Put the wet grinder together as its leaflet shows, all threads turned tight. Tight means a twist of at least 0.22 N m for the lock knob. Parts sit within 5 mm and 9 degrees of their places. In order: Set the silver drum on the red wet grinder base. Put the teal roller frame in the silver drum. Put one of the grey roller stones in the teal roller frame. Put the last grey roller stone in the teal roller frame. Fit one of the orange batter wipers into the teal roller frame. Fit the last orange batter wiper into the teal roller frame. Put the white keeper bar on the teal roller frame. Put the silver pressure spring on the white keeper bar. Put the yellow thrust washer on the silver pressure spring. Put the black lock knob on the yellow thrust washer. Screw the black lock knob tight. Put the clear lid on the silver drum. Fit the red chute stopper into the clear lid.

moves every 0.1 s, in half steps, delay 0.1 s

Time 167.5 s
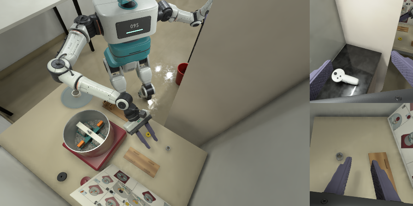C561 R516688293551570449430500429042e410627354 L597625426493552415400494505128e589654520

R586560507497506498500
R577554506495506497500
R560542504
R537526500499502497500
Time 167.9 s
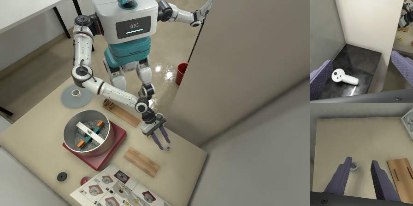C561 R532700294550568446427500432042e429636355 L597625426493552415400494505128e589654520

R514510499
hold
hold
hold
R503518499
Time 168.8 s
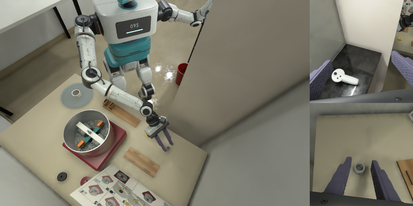C561 R538709294550567445426500433042e438641358 L597625426493552415400494505128e589654520

R505526496
hold
R500504500
R500500500
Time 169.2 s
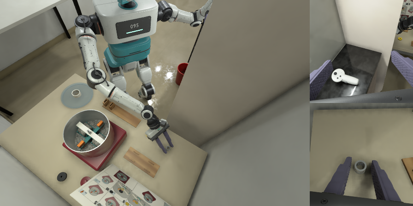C561 R539715293550567445426500433042e441645360 L597625426493552415400494505128e589654520

R500500500500500500460
R500500500500500500460
R500500500500500500460
R500500500500502500460
hold
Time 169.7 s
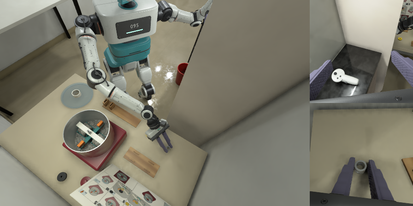C561 R539715293550567445426500433023e441645360 L597625426493552415400494505128e589654520

hold
hold
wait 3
R497476501
R490448501500502500500
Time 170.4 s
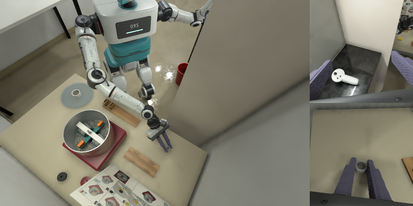C561 R539715293550567445425500433023e441645360 L597625426493552415400494505128e589654520

R469428503500510500500
R446420506500518500500
R435418509500524500500
R432418510500524500500
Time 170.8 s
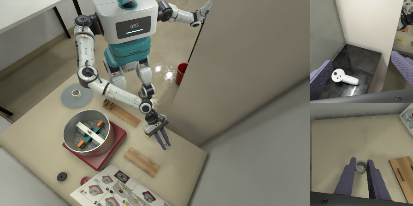C561 R532701294546567441421500439023e432637356 L597625426493552415400494505128e589654520

R432418510499524502500e455452491
R432418510501524503500e458450493
R431418512502524501500e465452497
R431420512502524501500e463454500
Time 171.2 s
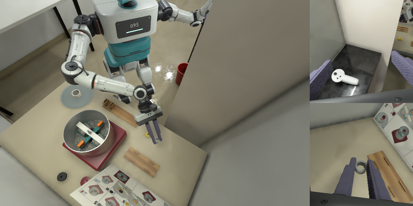C561 R518683296534567434411500454023e421627354 L597625426493552415400494505128e589654520

R430418511500526500500
R429422513500526500500
R421428513502526501500
R412442515502526501500
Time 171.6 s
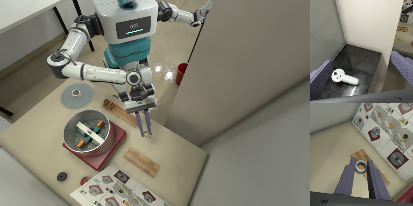C561 R503665299522566429404500470023e413618355 L597625426493552415400494505128e589654520

R402462519502526501500
R395478519501526503500
R393492520501526503500
R392502522500526500500e438496516
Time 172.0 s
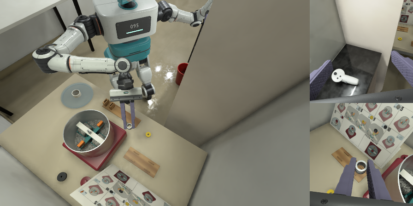C561 R482656303509567426401500489023e401614357 L597625426493552415400494505128e589654520

R392508522500526500500
R394508521502524501500
R415506517502520501500
R439504511502516501500
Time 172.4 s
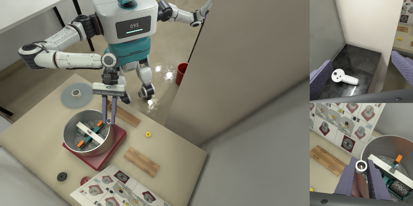C561 R462656308497566425400501505023e387615361 L597625426493552415400494505128e589654520

R467504506
hold
hold
hold
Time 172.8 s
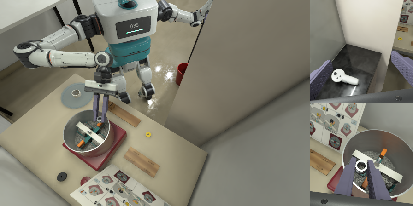C561 R451657310490567426401500514023e383616363 L597625426493552415400494505128e589654520

R500500500
R498500499
R485502489
R471504479
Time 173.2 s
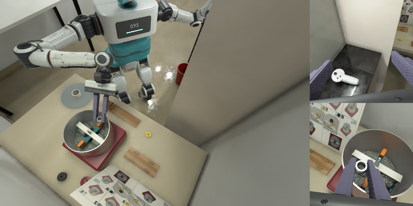C561 R451657310490567426401500514023e383616363 L597625426493552415400494505128e589654520

R462506474
R459504470
R459504470
R462506474
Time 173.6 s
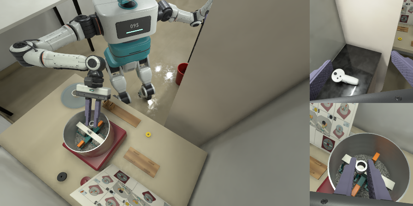C561 R443658305490567427401500514023e376618366 L597625426493552415400494505128e589654520

R471512482499500502500
R484516488
R492520493
R498524499e496498503
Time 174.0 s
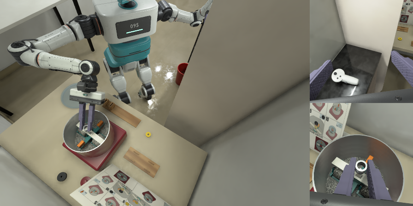C561 R437660300490567426401500514023e371620369 L597625426493552415400494505128e589654520

R500528500
R502526501
R500528500
R500528500
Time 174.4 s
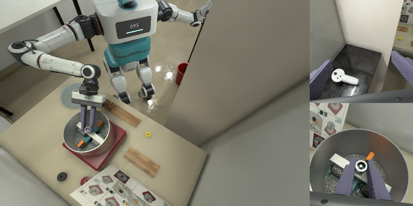C561 R437667300489567426401500514023e371620369 L597625426493552415400494505128e589654520

R500528500
R500526500
R500516500
hold
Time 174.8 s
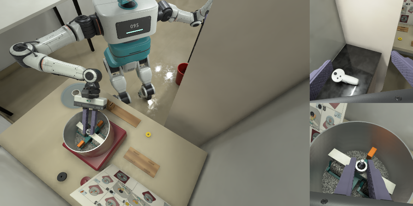C561 R437672300489567426401499514023e371622369 L597625426493552415400494505128e589654520

hold
R500502500501500498515
hold
hold
hold
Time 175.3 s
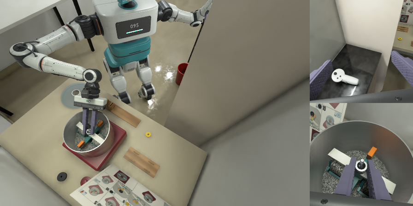C561 R437672300490567426401500514023e371623369 L597625426493552415400494505128e589654520

hold
hold
R500484500
R500460500
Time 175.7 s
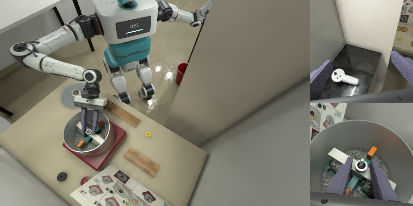C561 R437672300490567426401500514038e371623369 L597625426493552415400494505128e589654520

R502434501500498500512
R504414500502494501500
R527418506500490500500
R563442515500486500500
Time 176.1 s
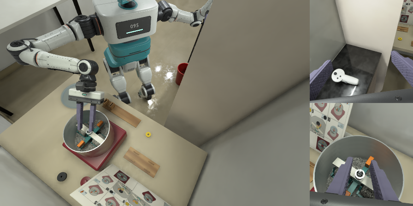C561 R438657300492567426401500511038e371619370 L597625426493552415400494505128e589654520

R589470520499486502500e557474468
R603488521499488502500e571472464
R604506524500488500500
R601520524500488500500
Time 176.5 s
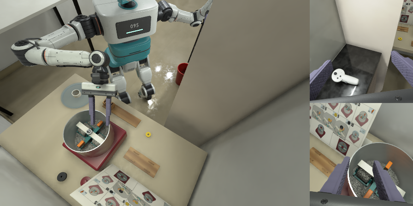C561 R457651305499567426400499501050e381614364 L597625426493552415400494505128e589654520

R596536522500488500500
R588554519501486498500
R576572520501486498500e548522483
R565582516498488499500e545528486
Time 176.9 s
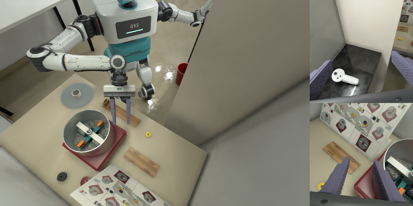C561 R477661309506567426400499491050e397615358 L597625426493552415400494505128e589654520

R558586514498488499500e541534488
R558588514500486500500
R558588514500486500500
R558590514501488498500
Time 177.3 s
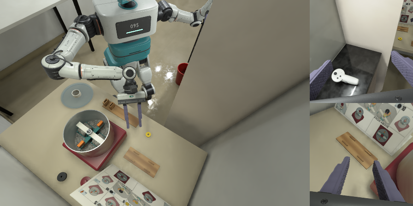C561 R491680312513567427402499482050e407622355 L597625426493552415400494505128e589654520

R557588513501488498500
R556586515500488500500e547542501
R549576514500488500500e542534503
R540560511500490500500
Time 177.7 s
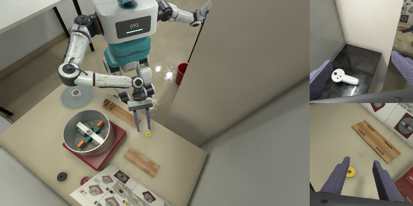C561 R502697315518567428403499475050e417632354 L597625426493552415400494505128e589654520

R524538506
R510514503
hold
hold
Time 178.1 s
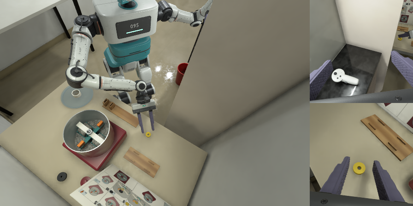C561 R508706316521567429404499471050e422637355 L597625426493552415400494505128e589654520

R503524490
R507546483
R506546485
R504534489
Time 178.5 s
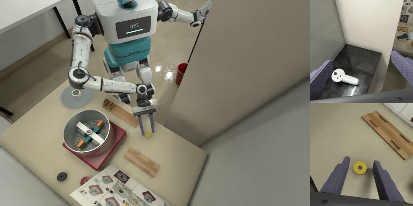C561 R508712314521567429404499471050e424640355 L597625425493552415400494505128e589654520

R502518492
hold
hold
R500500500500500500460
R500500500500500500460
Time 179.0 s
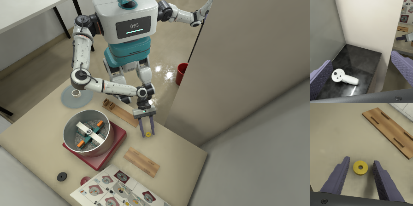C561 R509715313521567429404499471050e425642356 L597625426493552415400494505128e589654520

R500500500500500500460
R500500500500500500460
R500500500500500500490
R500500500500500500490
R500500500500500500490
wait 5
R497476501
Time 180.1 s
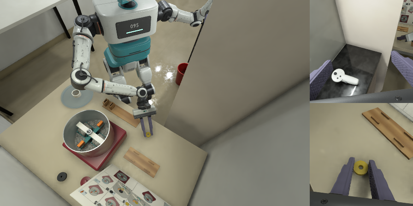C561 R509715313521567429404499471030e425642356 L597625426493552415400494505128e589654520

R491450500e483468493
R473430499501502498500e466454490
R454422497500504500500
R443418496500506500500
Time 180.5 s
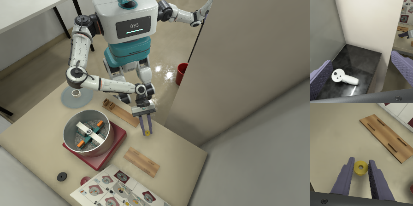C561 R507708313522567429404500471030e421636355 L597625426493552415400494505128e589654520

R440416496500508500500
R438418495
R438418495500506500500e442454506 Le500500500
R440418496500508500500
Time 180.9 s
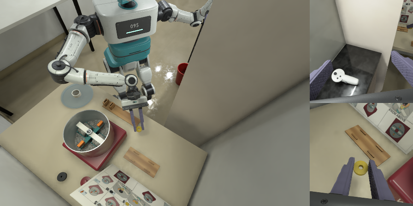C561 R495690312519567428403500475030e407627355 L597625426493552415400494505128e589654520

R440418496499508502500
R440418496499506502500
R438418495502506501500
R434424495502506501500
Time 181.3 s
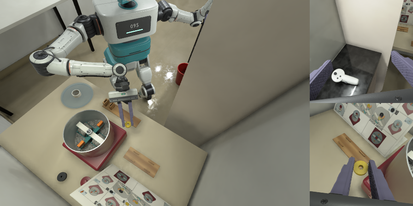C561 R482672311515567427402500479030e395619358 L597625426493552415400494505128e589654520

R430432495500508500500e441474527
R418456495500508500500e431488533
R411482496500508500500e428502538
R422504495e439516535
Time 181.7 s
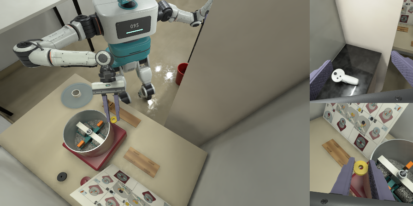C561 R464656311512567427401500484030e381615364 L597625426493552415400494505128e589654520

R447514496500504500500e459516525
R474510497
R491504500
hold
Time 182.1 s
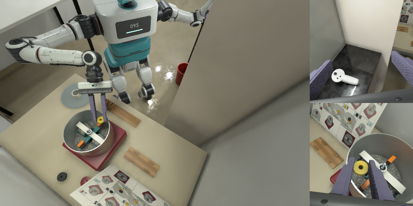C561 R452657310510567426401500487030e371617370 L597625426493552415400494505128e589654520

hold
R485504489
R469506478
R461506471
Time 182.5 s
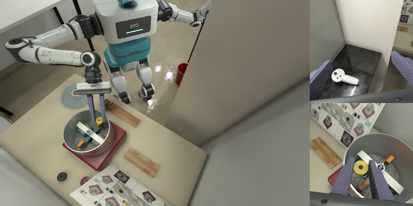C561 R450658309509567426401500488030e370618370 L597625426493552415400494505128e589654520

R461506471
R462506474499500502500
R464506475
R471508479
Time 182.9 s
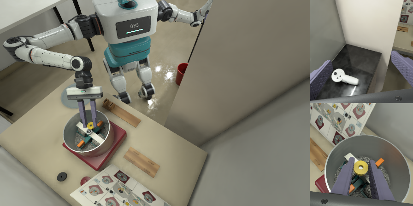C561 R442659303509567426401500487030e364620375 L597625426493552415400494505128e589654520

R480512487
R491514492
R497514498
R498516499
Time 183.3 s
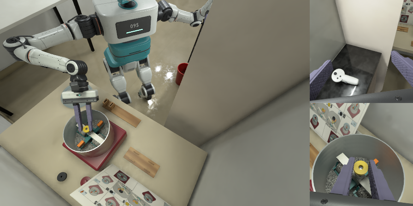C561 R437661300509567426401500487030e361622377 L597625426493552415400494505128e589654520

R500518500
R500518500
R500518500
R500520500
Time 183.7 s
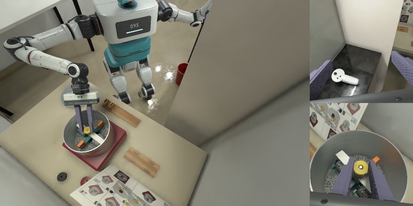C561 R437665300509567426401500488030e361623378 L597625426493552415400494505128e589654520

R500520500
hold
hold
R499502502
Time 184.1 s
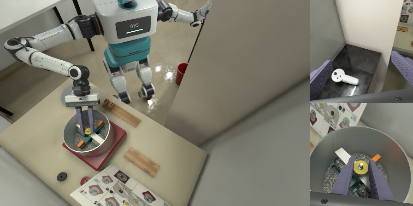C561 R437668300509567426401500488030e361623378 L597625426493552415400494505128e589654520

hold
hold
R500502500502500501514
hold
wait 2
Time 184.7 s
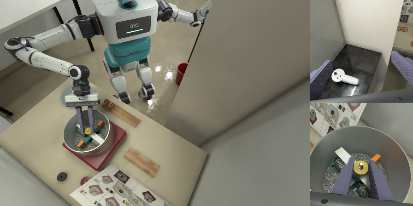C561 R437668300509567426401499488030e361623378 L597625426493552415400494505128e589654520

hold
hold
R501490498
R501474498
R500456500
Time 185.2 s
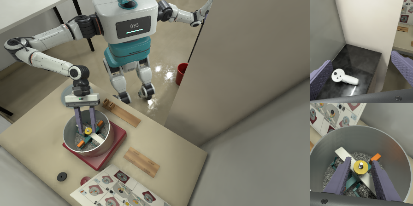C561 R437668300509567427401499488044e361623378 L597625426493552415400494505128e589654520

R502440501
R502442501
R500454500e503482499
R500472500
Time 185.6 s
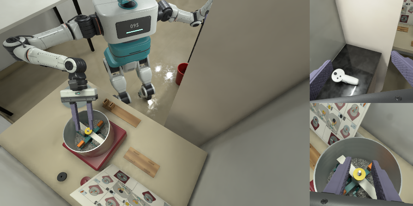C561 R437658300509567426401499487044e362621377 L597625426493552415400494505128e589654520

R500486500
hold
hold
hold
B503500500
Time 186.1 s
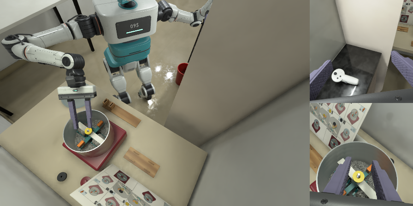C561 R437653300509567426401499488044e362619377 L597625426493552415400494505128e589654520

B514500500
B529500501
B543500501
B553500501
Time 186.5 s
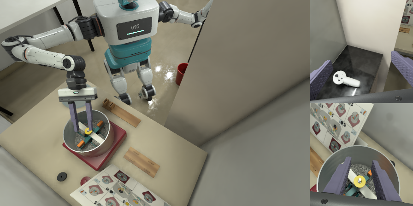C561 R439652297509567426401499487044e365619372 L598625423493552415400495505128e591654515

B557500500
B556500500
B551500501
B541500501
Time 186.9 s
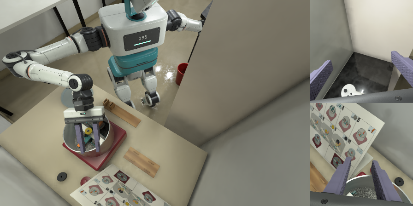C561 R450653276509567426401499487044e376619350 L609625402493552415400494505128e602654494

B528500500
B513500500
hold
hold
